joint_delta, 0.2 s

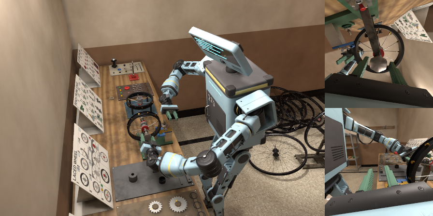R joints 53 67 -82 117 -5 40 -135, 301 -124 163, 0 100 -1, 98 1 20, 32. L joints 76 30 -98 73 9 48 29, 497 1 154, -1 -100 0, 88 -1 48, 58. Torso joints 515. Base. Camera 679 1129 1166, -19 -79 -58, -97 25 -1

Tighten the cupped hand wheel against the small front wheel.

R499499499498500501500500 L538495433501568505716500
